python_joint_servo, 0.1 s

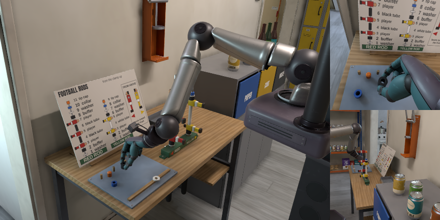R joints -22 81 44 97 43 -60 -13, 423 435 51, 9 43 -90, 98 -19 0, 9, tips 15 29 124, 16 62 125, 6 44 68, -10 40 60, -21 40 55. Torso joints 722. Base. Camera -320 894 652, 69 -60 -41, -64 -77 4
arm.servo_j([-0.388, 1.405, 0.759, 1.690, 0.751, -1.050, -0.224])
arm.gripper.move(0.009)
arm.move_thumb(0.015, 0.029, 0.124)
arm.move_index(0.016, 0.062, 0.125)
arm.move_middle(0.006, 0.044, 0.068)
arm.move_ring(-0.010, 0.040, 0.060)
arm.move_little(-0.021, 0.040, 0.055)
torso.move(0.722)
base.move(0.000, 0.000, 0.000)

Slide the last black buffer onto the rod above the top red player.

arm.servo_j([-0.326, 1.288, 0.833, 1.823, 0.891, -1.173, -0.184])
arm.gripper.move(0.000)
arm.move_thumb(0.017, 0.043, 0.120)
arm.move_index(0.018, 0.049, 0.121)
arm.move_middle(0.006, 0.044, 0.066)
arm.move_ring(-0.010, 0.040, 0.058)
arm.move_little(-0.021, 0.040, 0.053)
torso.move(0.723)
